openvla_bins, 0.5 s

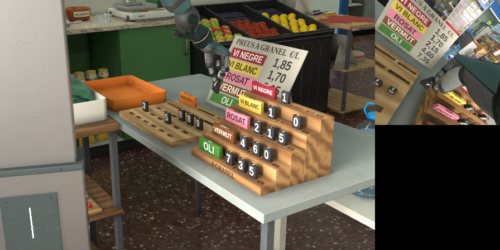R 97 -151 1684, 3 93 37, 89 -19 42, 0, tips 15 36 125, 16 59 126, 7 44 64. Base. Camera 1398, -1 -95 -33

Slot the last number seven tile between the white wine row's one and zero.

182 130 49 104 134 110 0 128 128 128 128 128 128 128 128 128 128 128 128
